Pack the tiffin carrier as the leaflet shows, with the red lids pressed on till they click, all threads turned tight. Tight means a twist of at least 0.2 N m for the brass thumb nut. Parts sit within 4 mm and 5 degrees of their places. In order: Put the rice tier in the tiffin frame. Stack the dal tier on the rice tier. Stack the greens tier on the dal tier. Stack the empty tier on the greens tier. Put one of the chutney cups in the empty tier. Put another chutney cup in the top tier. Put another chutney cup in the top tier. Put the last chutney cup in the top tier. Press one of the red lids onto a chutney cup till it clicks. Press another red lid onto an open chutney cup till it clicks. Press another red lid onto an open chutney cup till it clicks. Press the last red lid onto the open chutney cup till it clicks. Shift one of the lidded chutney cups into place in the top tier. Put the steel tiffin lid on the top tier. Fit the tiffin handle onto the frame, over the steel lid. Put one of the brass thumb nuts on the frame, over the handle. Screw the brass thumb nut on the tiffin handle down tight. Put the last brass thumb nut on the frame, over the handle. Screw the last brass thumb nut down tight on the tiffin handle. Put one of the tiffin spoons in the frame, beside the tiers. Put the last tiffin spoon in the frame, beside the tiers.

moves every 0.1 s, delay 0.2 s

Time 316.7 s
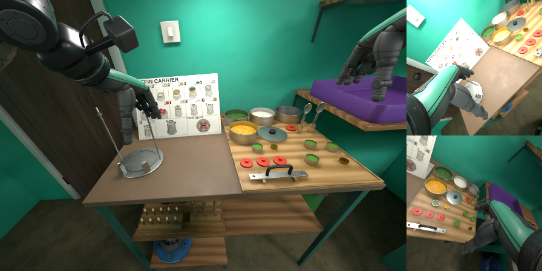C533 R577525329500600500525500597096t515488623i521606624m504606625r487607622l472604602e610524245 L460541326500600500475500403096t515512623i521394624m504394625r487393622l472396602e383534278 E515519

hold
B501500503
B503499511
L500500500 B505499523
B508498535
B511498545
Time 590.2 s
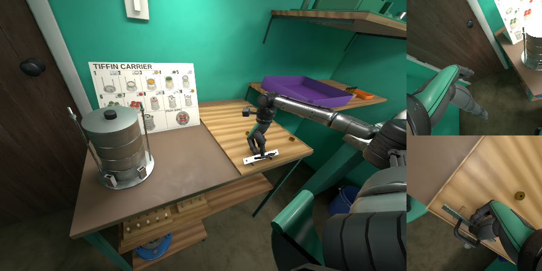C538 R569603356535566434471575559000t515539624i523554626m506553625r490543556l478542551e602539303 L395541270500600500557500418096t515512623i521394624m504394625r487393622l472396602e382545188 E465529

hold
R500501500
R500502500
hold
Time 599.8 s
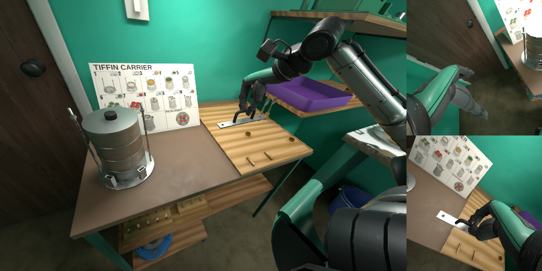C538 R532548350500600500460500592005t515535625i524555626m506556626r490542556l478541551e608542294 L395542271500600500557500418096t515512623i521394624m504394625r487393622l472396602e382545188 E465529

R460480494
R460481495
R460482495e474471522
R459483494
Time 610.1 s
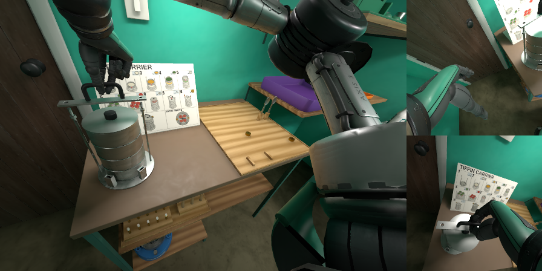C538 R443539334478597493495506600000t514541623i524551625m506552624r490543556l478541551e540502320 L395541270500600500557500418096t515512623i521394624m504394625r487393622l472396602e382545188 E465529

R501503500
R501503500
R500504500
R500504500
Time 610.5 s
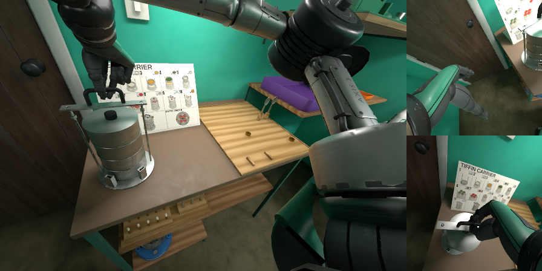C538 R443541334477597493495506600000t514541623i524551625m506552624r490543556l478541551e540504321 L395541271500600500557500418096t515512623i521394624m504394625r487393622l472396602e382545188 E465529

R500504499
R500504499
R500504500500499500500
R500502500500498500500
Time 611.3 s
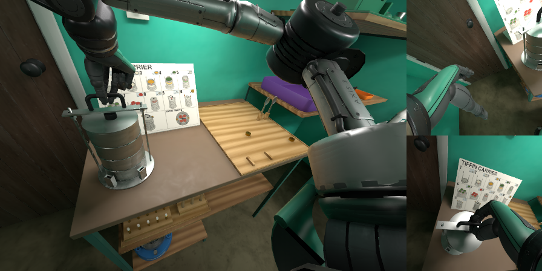C538 R443545334477597494497506600000t514541623i524551625m506552624r490543556l478541551e540505321 L395541270500600500557500418096t515512623i521394624m504394625r487393622l472396602e382545188 E465529

R502500501500497500500
R501500501500494500500
R500501500500497500500
R499501499500501500500
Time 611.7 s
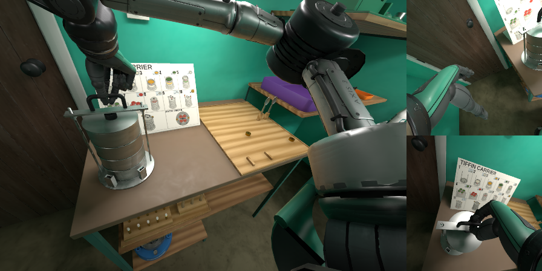C538 R443545335477597494495505600000t514541623i524551625m506552624r490543556l478541551e540505322 L395541271500600500557500418096t515512623i521394624m504394625r487393622l472396602e382545188 E465529

R499501499500502500500
hold
Rt503505499
hold
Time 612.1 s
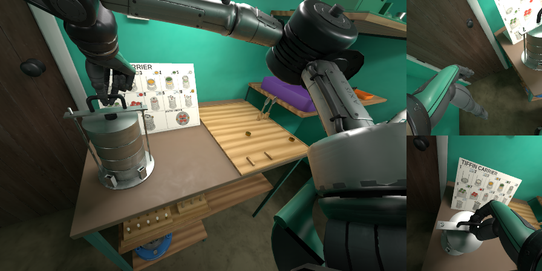C538 R443546334477597494495505600000t515541623i524551625m506552624r490543556l478541551e541505322 L395541271500600500557500418096t515512623i521394624m504394625r487393622l472396602e382545188 E465529

Rt502504500i499496499m500499500
Rt501501500i500499500
Rt500500499i500501500m500501500
Rt500499499
Rt500498499i500502499m500503499
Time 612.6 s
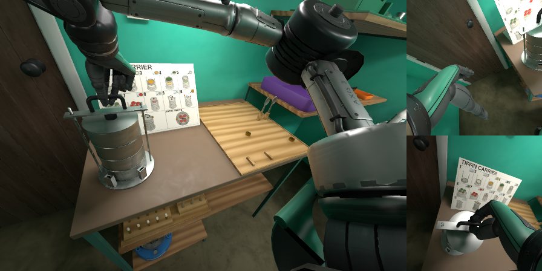C538 R443546334477597494495505600000t515540624i524552626m506552624r490543556l478541551e540505322 L395541271500600500557500418096t515512623i521394624m504394625r487393622l472396602e382545188 E465529

Rt500497500i500502500m500503500
Rt500493501i500508500m500508501r500499501l500499501
Rt500487501i500514500m500513501r500499502l501497503
Ri500513500m500512501r500498506l500499504
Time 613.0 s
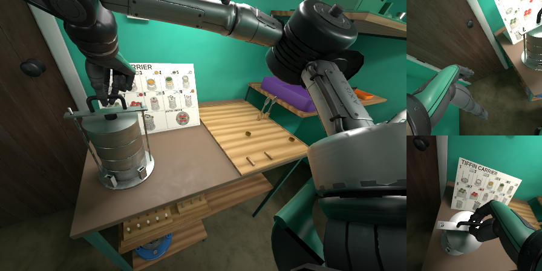C538 R443546334477597494495505600002t514538623i524554625m506555624r490543556l478541551e540505322 L395541271500600500557500418096t515512623i521394624m504394625r487393622l472396602e382545188 E465529

Rt500493501r500499504l500499503
Rr500497504l500501504
Rm500501500r500498503l501499504
R501498499t501500500r500499503
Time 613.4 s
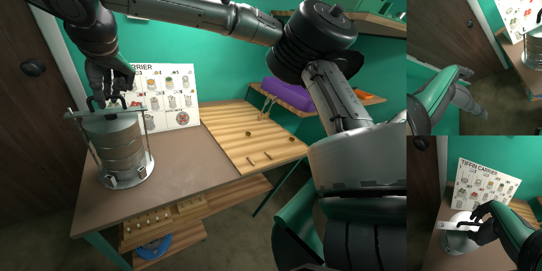C538 R443546334477597494495505600027t514526624i524568625m506567625r490541561l478540555e540505322 L395541271500600500557500418096t515512623i521394624m504394625r487393622l472396602e382545188 E465529

R501488500r500500502l501499503
R503478501r500500502
R515476507500499499500r500501501e513491496
R529482515501497498500r500501501
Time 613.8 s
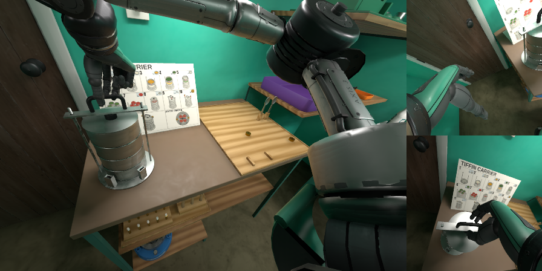C538 R443541335477597493494505600027t515526624i524568625m506568625r490539564l479539559e541504321 L395541270500600500557500418096t515512623i521394624m504394625r487393622l472396602e382545188 E465529

R541494521501496498500r500501501
R546505523501496498500
R547512524501497498500
R546515523501497498500e544517497
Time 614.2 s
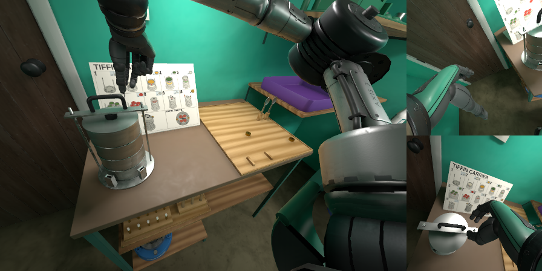C538 R459538343480598494490504599027t515526624i524568625m506568625r490540566l479539560e556506322 L395541270500600500557500418096t515512623i521394624m504394625r487393622l472396602e382545188 E465529

R546517522501496498500
R545518522501496498500
R545520522501496497500
R545519522501496497500
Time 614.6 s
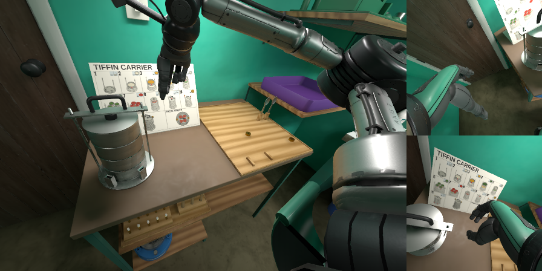C538 R477544351483598494485503599027t515526624i524568625m506568625r490540566l479539560e570513321 L395542271500600500557500418096t515512623i521394624m504394625r487393622l472396602e382545188 E465529

R544520522501496498500
R544521522501496498500
R544521522501497498500
R544521522501497498500
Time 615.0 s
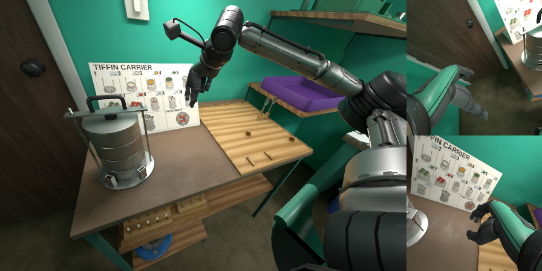C538 R496553361486599495479502598027t515526624i524568625m506568625r490540566l479539560e586524316 L395542271500600500557500418096t515512623i521394624m504394625r487393622l472396602e382545188 E465529

R543522522502496498500
R543522521502496498500
R544522521501496497500
R544523522501497497500
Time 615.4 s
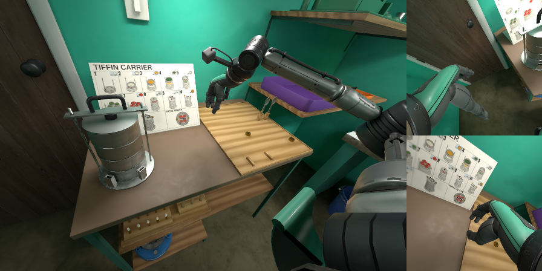C538 R515563371490599496474501596027t515526624i524568625m506568625r490540566l479539560e598533307 L395542271500600500557500418096t515512623i521394624m504394625r487393622l472396602e382545188 E465529

R543524522502497498500
R542524521502496498500
R542524521501496498500e508510487
R542525521501496498500e505510490
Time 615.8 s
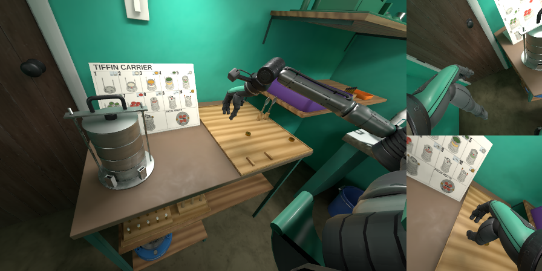C538 R534573380494600497469501595027t515526624i524568625m506568625r490540566l479539560e605538300 L395542271500600500557500418096t515512623i521394624m504394625r487393622l472396602e382545188 E465529

R542525521502497498500
R541525521502497498500
R541527519501496498500
R537526518501496498500
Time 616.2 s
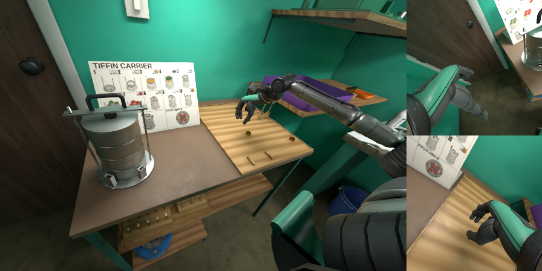C538 R555585390497600498463500593027t515526624i524568625m506568625r490540566l479539560e608541295 L395541270500600500557500418096t515512623i521394624m504394625r487393622l472396602e382545188 E465529

R527524514501498498500
R517521509501499499500
R508513504501499499500
R502506500
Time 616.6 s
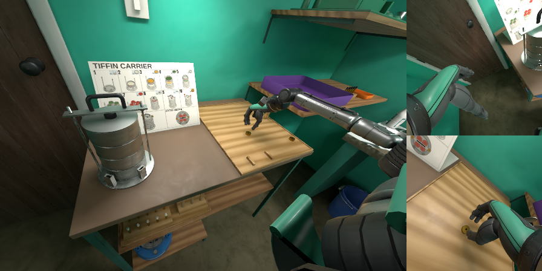C538 R567594396499600499459501591027t515526624i524568625m506568625r490540566l479539560e607541296 L395541270500600500557500418096t515512623i521394624m504394625r487393622l472396602e382545188 E465529

hold
hold
R500500500
hold
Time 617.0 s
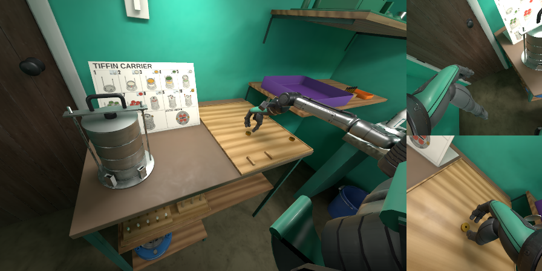C538 R568597397500600500458500591027t515526624i524568625m506568625r490540566l479539560e607541296 L395541270500600500557500418096t515512623i521394624m504394625r487393622l472396602e382545188 E465529

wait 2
R498507498t500495500i500504500m500504500
R497514496
R498516496t500496500m500504500
R500513498
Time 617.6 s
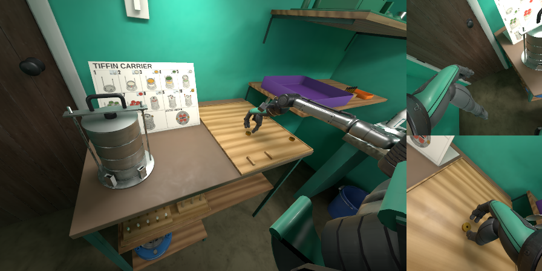C538 R567600396500600500458500591033t515523624i524571625m506571625r490540566l479539560e607541296 L395541270500600500557500418096t515512623i521394624m504394625r487393622l472396602e382545188 E465529

R500508500
R500504500
hold
hold
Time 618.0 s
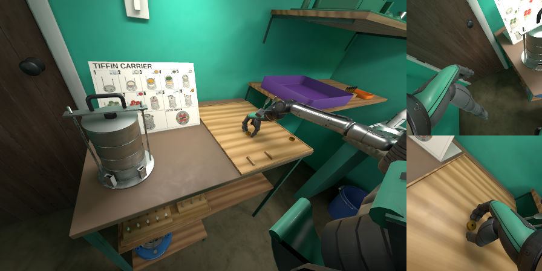C538 R567604396500600500458500591036t515521624i524572625m506572625r490540566l479539560e607541296 L395541270500600500557500418096t515512623i521394624m504394625r487393622l472396602e382545188 E465529

hold
Rt500506500i500495500m500495500
hold
Ri500495500
Rt500504500i499495500m500495500
Rt500504500i500495500m500495500
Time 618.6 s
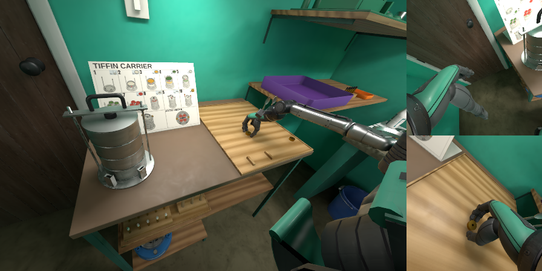C538 R567604395500600500458500591027t515526624i524568625m506568625r490540566l479539560e607541296 L395541270500600500557500418096t515512623i521394624m504394625r487393622l472396602e382545188 E465529

Ri500495500
Rt500499500i500499500m500495500
Rt500501500i499498500m500499500
Rt501508498i499496499m500498499r500500499l500501499
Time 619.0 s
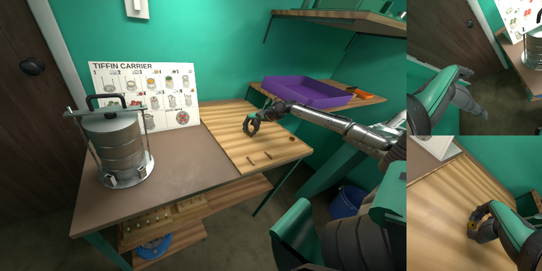C538 R567604395500600500458500591021t515528625i524564626m506564625r490540566l479539560e607541296 L395541270500600500557500418096t515512623i521394624m504394625r487393622l472396602e382545188 E465529

Rt501514496i499494498m500497498r500500497l500500497
R500496500t501512497l501500497
R499488499500499500500i499494498m500496498r500500497l501500497
R491480496500497500500i499493498m500495498r500500497l501501497
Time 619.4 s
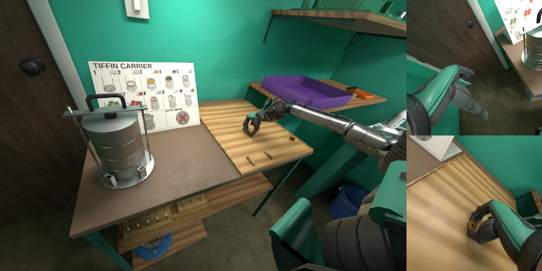C538 R567604395500600500458500591019t515529624i524564626m506563625r490540565l479539559e607541296 L395541270500600500557500418096t515512623i521394624m504394625r487393622l472396602e382545188 E465529

R480474491500495500500t501511497
R471472486500492500500r500500497l500500498
R465471483500490500500r500500497l500500498
R462471482500490501500t501512497i499492498m500495498l500500498
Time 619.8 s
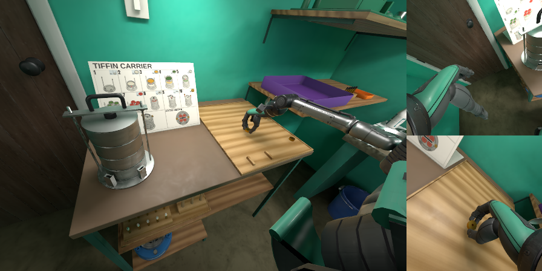C538 R563597394500600500455500589019t515529624i524564625m506563625r491540561l479540555e607541295 L395541270500600500557500418096t515512623i521394624m504394625r487393622l472396602e382545188 E465529

R460472481500490501500t501514496m500494498r499501498l500501498
R460473480499490500500
R460473480499490500500l500501499
R460473481500490500500r500501499l500501499
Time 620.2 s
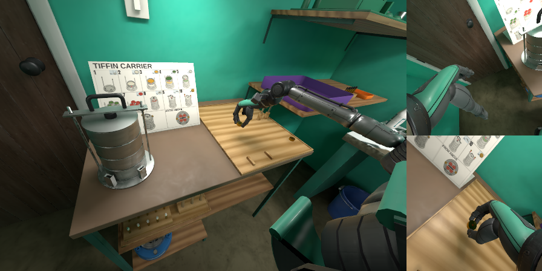C538 R547585386500600500442499582019t515529624i524563626m506563625r491540558l479540553e607540296 L395541270500600500557500418096t515512623i521394624m504394625r487393622l472396602e382545188 E465529

R460474481500490500500
R459474481500490500500
R459475480500490501500i498492498r500501499
R459475480499489501500
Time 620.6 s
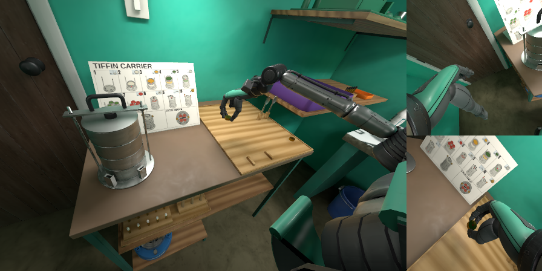C538 R528572377500600500429500571018t515530624i524563626m506563625r490541557l478541551e603537302 L395541270500600500557500418096t515512623i521394624m504394625r487393622l472396602e382545188 E465529

R460475481499490500500
R459475481500490500500e482487518
R459476480500490500500e481484516 Le500498498
R459476479500490500500
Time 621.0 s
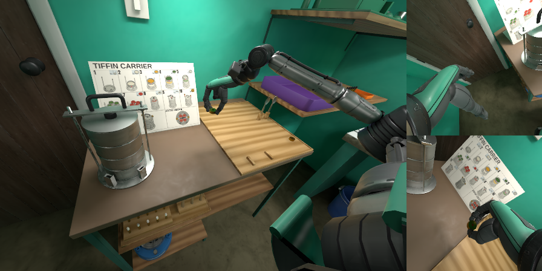C538 R512563369500600500421500561018t515530624i523564626m506563625r490542556l478541551e598534307 L395541270500600500557500418096t515512623i521394624m504394625r487393622l472396602e382545188 E465529

R460476480500490500500
R459476481500490501500
R458477481500490501500
R458477479499490500500e470480513
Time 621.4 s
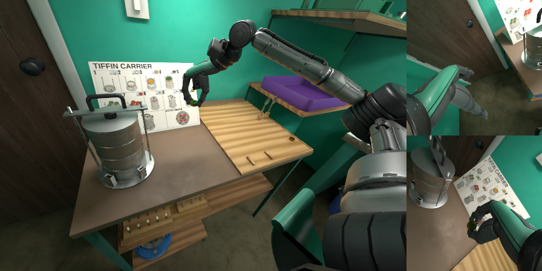C538 R494552360501600500412500548018t515530624i523564626m506563625r490542556l478541551e589527315 L395541270500600500557500418096t515512623i521394624m504394625r487393622l472396602e382544188 E465529

R458478479500490500500
R459479480500490501500
R460481481500491501500
R466488484500492500500
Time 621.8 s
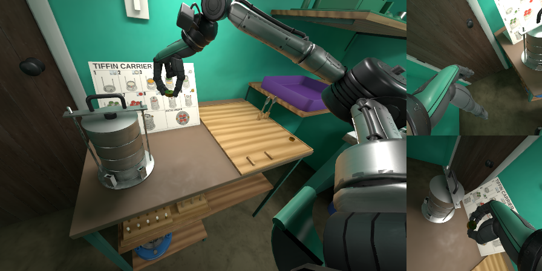C538 R476543352500600500406500534018t515530624i523564626m506563625r490542556l478541551e576519321 L395541270500600500557500418096t515512623i521394624m504394625r487393622l472396602e382544188 E465529

R475497488500494500500
R486503493500497501500
R495504497
hold
